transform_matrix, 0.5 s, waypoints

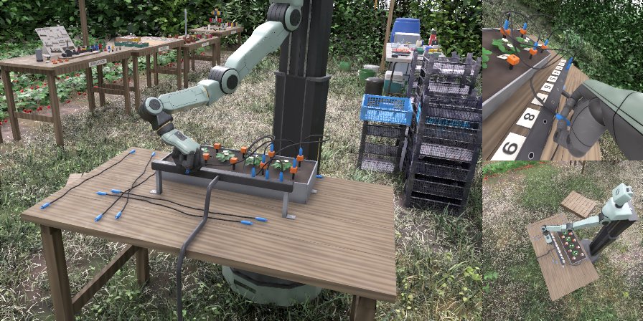R 691 22 890, -3 5 -100, -26 96 6, 0, tips 23 43 128, 25 66 131, 8 54 75, -13 52 67. Base. Camera 1693 988 1507, -74 -55 -38, -60 80 3
matrix: -0.965 -0.261 -0.026 0.691 -0.262 0.964 0.055 0.022 0.010 0.060 -0.998 0.890; gripper: 0.000; thumb: 0.023 0.043 0.128; index: 0.025 0.066 0.131; middle: 0.008 0.054 0.075; ring: -0.013 0.052 0.067
base: 0.000 0.000 0.000

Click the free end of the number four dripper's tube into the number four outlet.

matrix: -0.965 -0.260 -0.023 0.690 -0.261 0.964 0.054 0.021 0.008 0.058 -0.998 0.878; thumb: 0.024 0.050 0.125; index: 0.027 0.057 0.126
